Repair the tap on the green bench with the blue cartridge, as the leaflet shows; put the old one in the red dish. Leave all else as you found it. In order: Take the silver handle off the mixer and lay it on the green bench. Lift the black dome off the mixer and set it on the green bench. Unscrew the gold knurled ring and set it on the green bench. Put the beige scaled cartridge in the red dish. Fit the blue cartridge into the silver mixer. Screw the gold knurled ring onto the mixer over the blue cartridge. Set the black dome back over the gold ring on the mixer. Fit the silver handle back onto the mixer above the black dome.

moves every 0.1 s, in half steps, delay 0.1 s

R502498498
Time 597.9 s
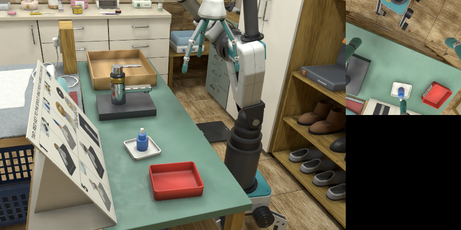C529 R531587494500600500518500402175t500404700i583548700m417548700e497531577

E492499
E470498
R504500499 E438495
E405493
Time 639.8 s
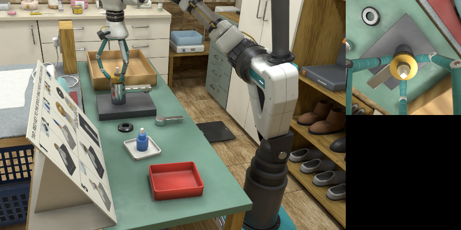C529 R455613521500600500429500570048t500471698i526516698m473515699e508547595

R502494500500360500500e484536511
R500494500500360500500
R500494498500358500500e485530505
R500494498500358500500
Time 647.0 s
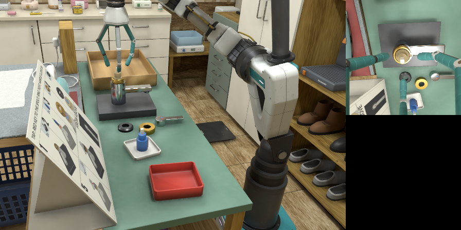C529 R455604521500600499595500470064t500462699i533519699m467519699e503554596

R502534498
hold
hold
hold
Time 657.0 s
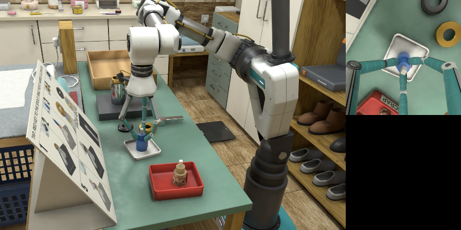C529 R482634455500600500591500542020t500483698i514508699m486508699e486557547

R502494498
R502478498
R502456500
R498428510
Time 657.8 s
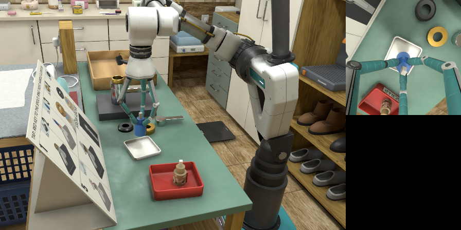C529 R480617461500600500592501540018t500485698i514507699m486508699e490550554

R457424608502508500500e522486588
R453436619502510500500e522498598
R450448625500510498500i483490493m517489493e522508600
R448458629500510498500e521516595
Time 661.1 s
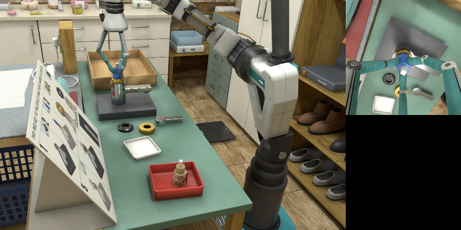C529 R455607521500600500598500521018t500485698i514507699m486507699e502556596

R504512499
R502510498500502502500
R502510498e504504509
R502510498
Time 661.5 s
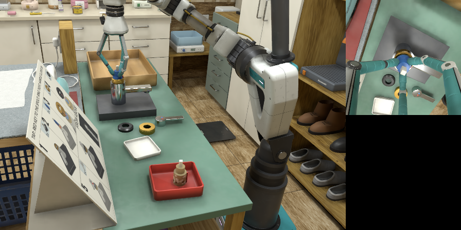C529 R455609521500600500598500520018t500485698i514507699m486507699e502557597

hold
R502502498
hold
hold
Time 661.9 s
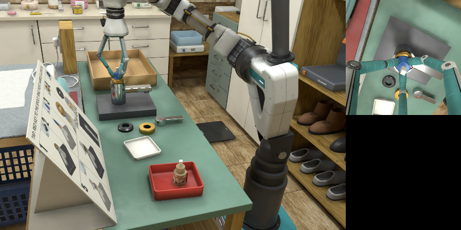C529 R455611521500600500598500520019t500484698i514507699m486507699e503557597

Rt500506498i492495497m509494497
R502498498500498500500t500501500i500500501m500500501
Rt500499500i501500500m499501500
R502496498t500499500i501501500m499501500
R502476498t500498500i502501500m498501500
R505452497t500498500i502501500m498501500
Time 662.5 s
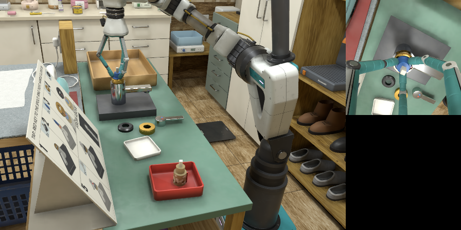C529 R455610521500600500598500521024t500482698i516508699m483508699e503557597

R512432488t500491500i508505500m492505500
R523430474502498500500t500485501i513508500m488508500
R545452443502492500500t500484501i514509500m486509500e498466467
R567480415502486500500e494466458
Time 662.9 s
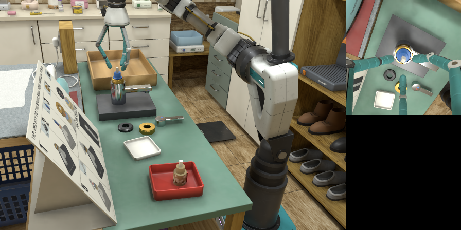C529 R458600517500600500598500522054t500466699i529516699m471516699e503552593

R582508397500480500500e486478455
R590530391500478500500e479490451
R585550396500476500500t500499500e474500452
R581566401498476500500e472506452
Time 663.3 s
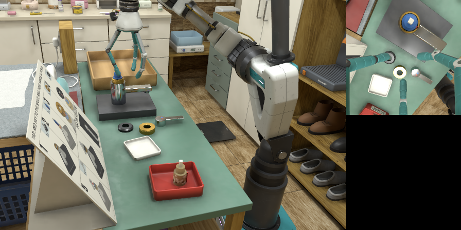C529 R471603500499600501594501534063t500462699i533519699m467519699e500548584

R571584416498476498500e470516456
R560598428498476498500e467528461
R544610447498478498500e467538471
R533612463498480500500
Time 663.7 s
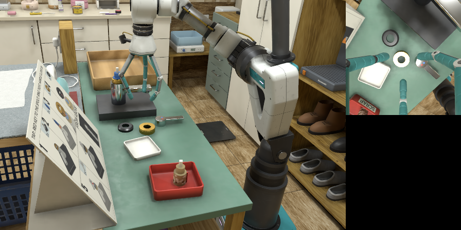C529 R482619487500600501588500547063t500462699i533519699m467519699e495551576

R520596479498486500500
R512574488498490500500
R505542495
R505518497
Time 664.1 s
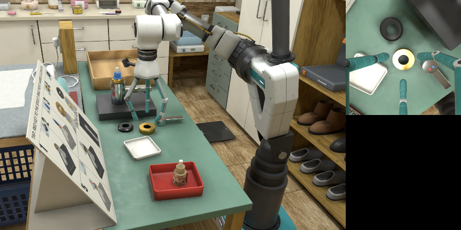C529 R484634484500600500585500553063t500462699i533519699m467519699e491557575

R502504498
hold
hold
hold
R502518498
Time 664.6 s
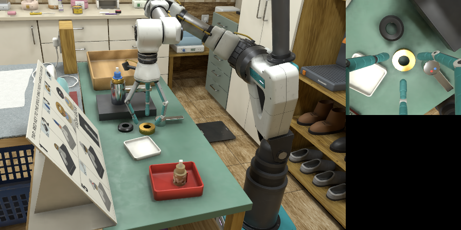C529 R484634484500600500585500553063t500462699i533519699m467519699e491558575

R502538498e494518501
R502552498
R502548498
R502532498
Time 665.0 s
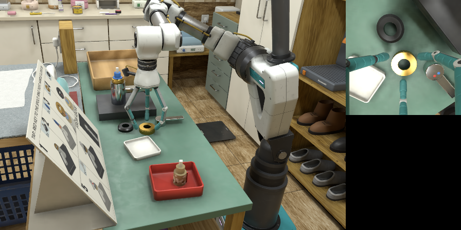C529 R484642484500600500585500553063t500462699i533519699m467519699e489561575

R502514498
hold
hold
hold
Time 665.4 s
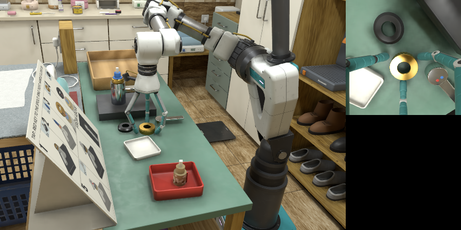C529 R484644484500600500585500553063t500462699i533519699m467519699e489562575

Rt500502500i498499500m502499500
Rt500508500i493496500m507496500
Rt500512500i490494500m510495500
Rt500502500i497499500m503499500
Rt500508497i487493496m513493496
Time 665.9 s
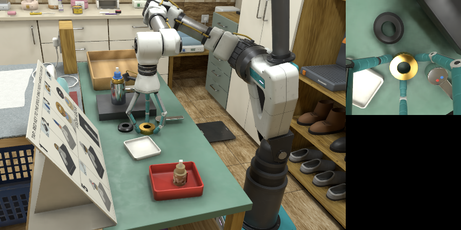C529 R484644484500600500585500553052t500469699i528516700m472516700e489562575

Rt500519494i474485491m526485491
R502494498t500526492i466481487m534481487
R502474498
R502446498
R498408502t500523493i466481487e519460506
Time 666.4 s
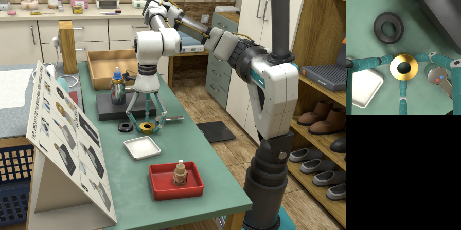C529 R484642484500600500585500553048t500471698i527516699m473515699e489561575

R494378509m534481487e526450511
R483364523e533448520
R470364539e533458529
R454374559e531472538
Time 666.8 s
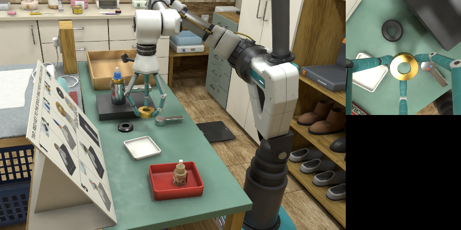C529 R482623486500600500585500553048t500472698i527516699m473515699e495552578

R441386575e530484546
R430404591e525498549
R420422603e523506551
R410444609e517518550
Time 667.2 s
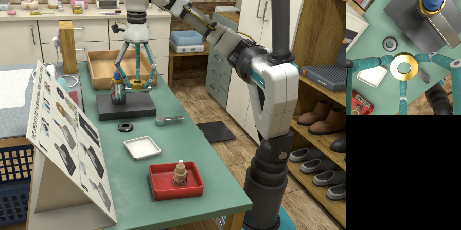C529 R472604499500600499585500553048t500472698i527516699m473515699e500550586

R412464612e514524547
R428492592e509528540
R449516568
R471534535
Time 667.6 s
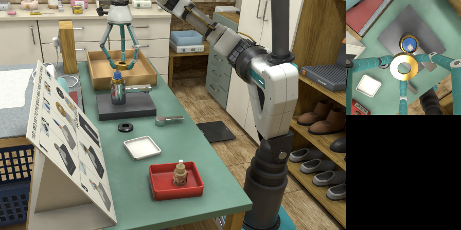C529 R457599517501600499585500553048t500472698i527516699m473515699e502554594

R489540514
R500530502t500522494m535482487
R502516498502500502500
R503502496
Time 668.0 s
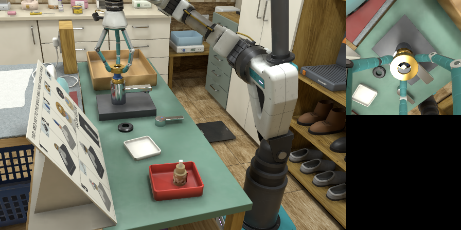C529 R454606521500600500585500553048t500472698i527516699m473516699e501558596

hold
hold
hold
hold
R505496497
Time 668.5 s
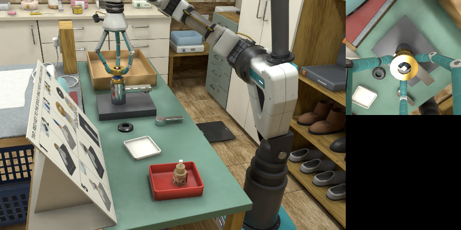C529 R455606520500600500585500553048t500472698i527515699m473516699e501558596

hold
hold
Ri465482487
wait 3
R500498500
R500500500
R500504500
R502508498
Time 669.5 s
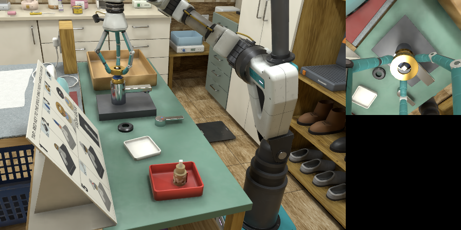C529 R454606521500600500585500553048t500472698i527516699m473516699e501558596

R502510498
R502510498
R502510498
R502510498
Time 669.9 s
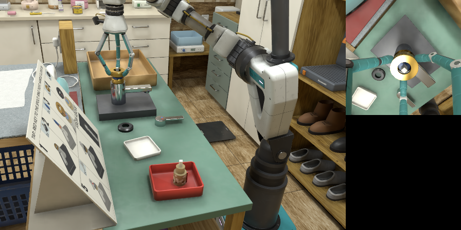C529 R454608521500600500585500553048t500472698i527516699m473516699e501559596

R502510498
R502510498
R502510498
R502510498
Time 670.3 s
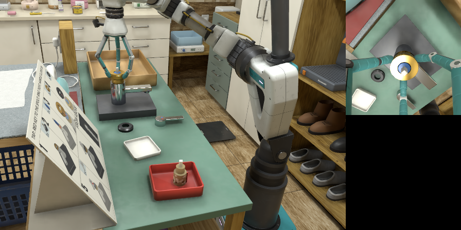C529 R454611521500600500585500553048t500472698i527516699m473516699e501560597

R505510497
R502496498
Rt500521495i464482487m534482488
hold
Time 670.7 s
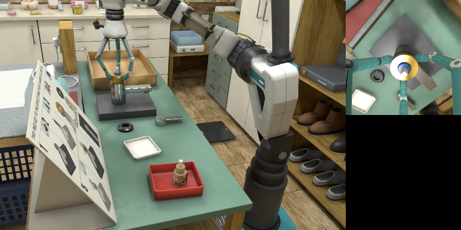C529 R454612521500600500585500553048t500472698i527516699m473516699e501561597

Ri464482486m536482487
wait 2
R503494496
hold
R502494498
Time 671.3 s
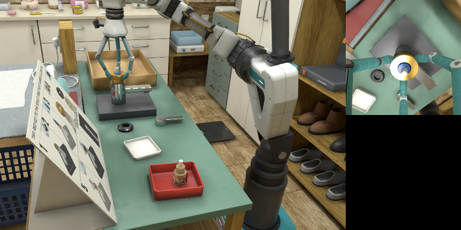C529 R454611521500600500585500553048t500472698i527516699m473516699e501560597

R502494498
hold
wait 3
R503500496
R503502496
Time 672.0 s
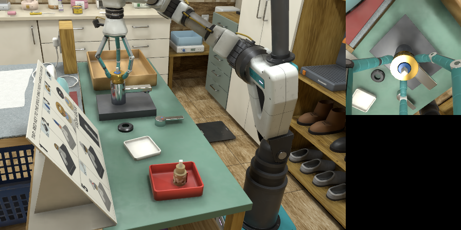C529 R454611521500600500585500553048t500472698i527516699m473516699e501560597

R502506498
R502510498
R502512498
R502496498
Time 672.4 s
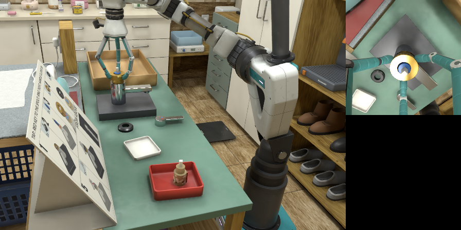C529 R454612520500600500585500553048t500472698i527516699m473516699e500561597

hold
Rt500520495i465481486m536483487
Rm537483486
hold
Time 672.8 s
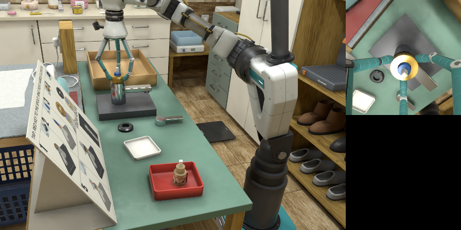C529 R454612521500600500585500553048t500472698i527516699m473516699e500561597

hold
hold
R502496498
R502494498
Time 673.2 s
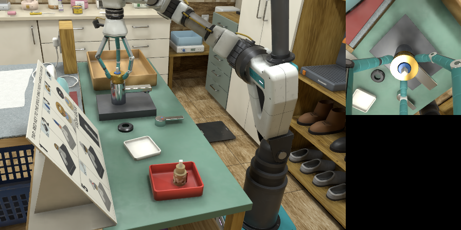C529 R454611520500600500585500553048t500472698i527516699m473516699e500561597

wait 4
R502498498
R502500498
R502506498
R502508498i464483486
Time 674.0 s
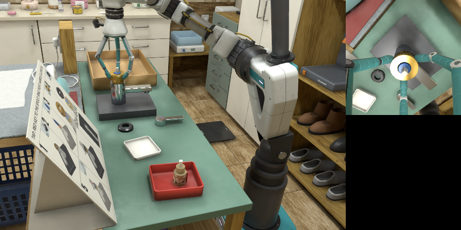C529 R454611520500600500585500553048t500472698i527516699m473516699e500561597

R502512498
R502496498
hold
hold
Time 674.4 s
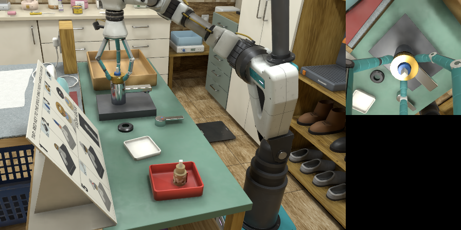C529 R454612521500600500585500553048t500472698i527516699m473516699e500561597

hold
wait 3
R502498498
R502500498
R502504498
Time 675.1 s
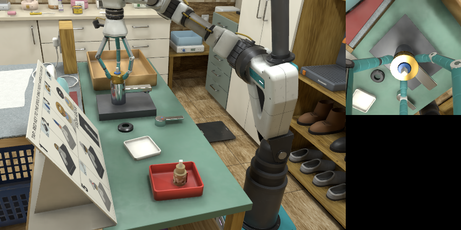C529 R454611521500600500585500553048t500472698i527516699m473516699e500561597

hold
R500504498
R502502498
R502504498
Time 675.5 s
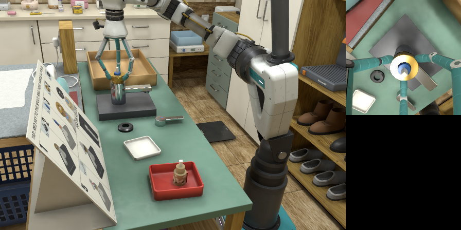C529 R454612521500600500585500553048t500472698i527516699m473516699e500562597

R500504498500500500500
R500502498
hold
hold
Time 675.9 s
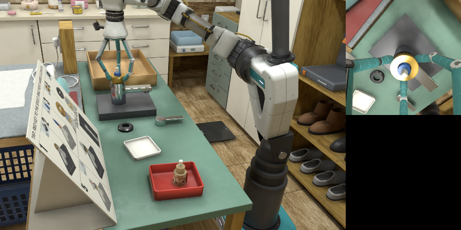C529 R454613521500600500585500553048t500472698i527516699m473516699e500562597

hold
hold
R502502498
R502500498
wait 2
R502498498
R502496498
R503496496
R501494496
hold
R500496498
R500500498
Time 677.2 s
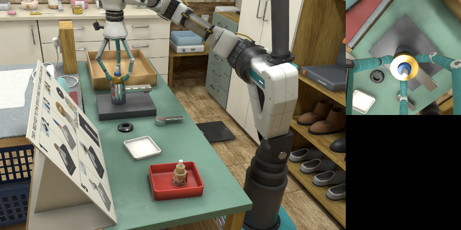C529 R454613520500600500585500553048t500472698i527516699m473516699e500562597

R502502498
R503504496
hold
R502506498
R502504498
R500502498
R500500498
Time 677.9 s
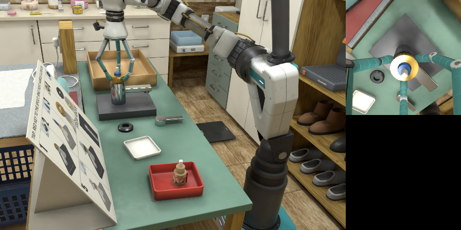C529 R454613520500600500585500553048t500472698i527516698m473516698e500562597

hold
R502500500
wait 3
R502498500
R504496503
hold
R504494499
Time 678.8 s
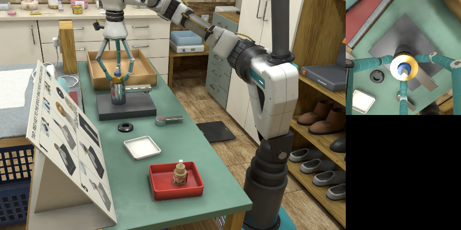C529 R454613521500600500585500553048t500472698i526516698m473516699e500562597

hold
R502498498
R502500498
R502502498
R502504498
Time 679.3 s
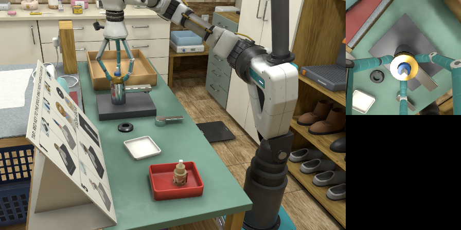C529 R454613521500600500585500553048t500472698i527516698m473516699e500562597

hold
R504502499
R505500497
R505498495
hold
R503496494
hold
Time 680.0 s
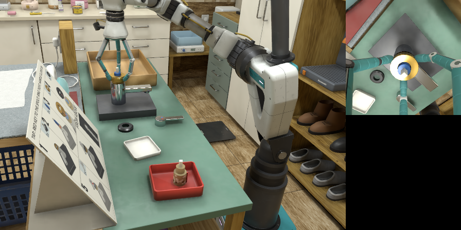C529 R455613520500600500585500553048t500472698i527516698m473516699e500562597

R503498496
hold
R503500496
R503502496
hold
R503502496
R503504496
R503502496
R502502498
Rt500519495i463484486
hold
R502500498
R501498496
R499496494
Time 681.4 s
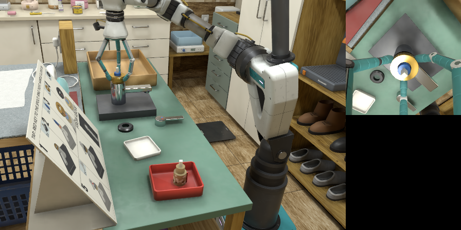C529 R454613520500600500585500553048t500472698i527516698m473516698e500563597

hold
R498494498
R500496500
R502498500
